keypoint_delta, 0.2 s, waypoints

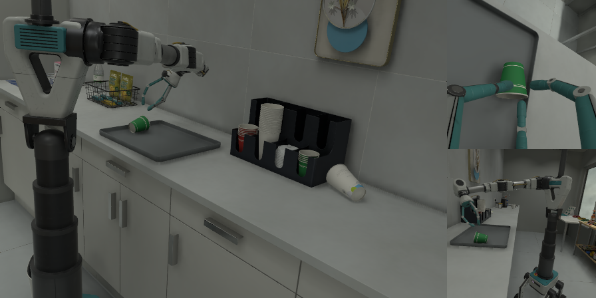R -314 460 1960, -60 79 -12, -48 -25 84, 30, tips 0 -21 199, 18 11 200, -19 11 200. Base. Camera 1486, 2 31 95, 100 -8 0

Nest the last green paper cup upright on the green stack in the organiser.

R499502504496499504502502498t500500500i500500500m500500500 B500500500
